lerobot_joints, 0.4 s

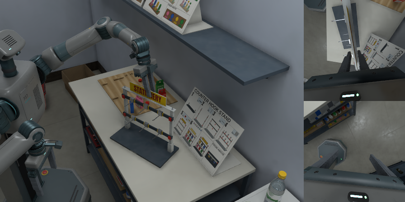R joints 102 83 -78 137 -70 105 -123, 354 -409 1014, 0 0 -100, 0 -100 0, 128. L joints 118 25 -104 79 -70 79 21, 718 108 1110, 21 -13 -97, 51 86 -1, 26. Torso joints 635. Base. Camera 876 -1140 1999, -10 80 -60, 99 12 0
{"right_j1.pos": 102.3, "right_j2.pos": 83.2, "right_j3.pos": -77.5, "right_j4.pos": 137.4, "right_j5.pos": -70.4, "right_j6.pos": 105.3, "right_j7.pos": -122.9, "right_grip.pos": 100, "left_j1.pos": 118.0, "left_j2.pos": 24.7, "left_j3.pos": -104.4, "left_j4.pos": 79.2, "left_j5.pos": -69.8, "left_j6.pos": 79.1, "left_j7.pos": 21.4, "left_grip.pos": 20, "t1.pos": 634.9, "forward.pos": 0.0, "left.pos": 0.0, "turn_left.pos": 0.0}

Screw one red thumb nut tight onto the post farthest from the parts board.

{"right_j1.pos": 102.3, "right_j2.pos": 83.2, "right_j3.pos": -77.5, "right_j4.pos": 137.4, "right_j5.pos": -70.4, "right_j6.pos": 105.3, "right_j7.pos": -122.9, "right_grip.pos": 100, "left_j1.pos": 119.7, "left_j2.pos": 23.8, "left_j3.pos": -103.2, "left_j4.pos": 76.3, "left_j5.pos": -68.3, "left_j6.pos": 82.1, "left_j7.pos": 19.9, "left_grip.pos": 20, "t1.pos": 634.8, "forward.pos": 0.0, "left.pos": 0.0, "turn_left.pos": 0.0}
